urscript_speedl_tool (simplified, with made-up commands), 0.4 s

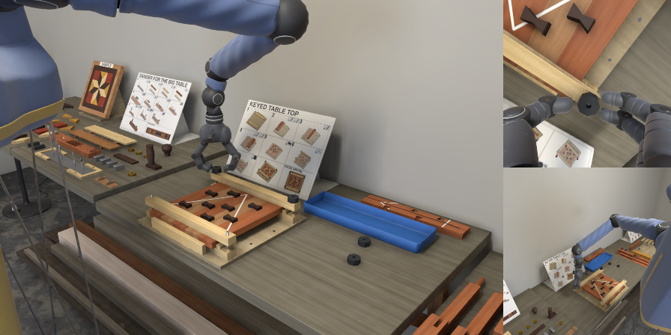R -135 634 1562, 0 100 0, -98 0 22, 42, tips 0 -33 159, 15 31 160, -15 32 160. Base. Camera 724, -1 37 93, 100 2 0

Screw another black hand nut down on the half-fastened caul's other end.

speedl(in_tool([-0.004, 0.000, 0.000, 0.01, -0.01, -1.72]), a=5)
rq_move(185)
set_thumb([0.000, 0.000, 0.000])
set_index([0.000, 0.000, 0.000])
set_middle([0.000, 0.000, 0.000])
set_base([0.000, 0.000, 0.000])
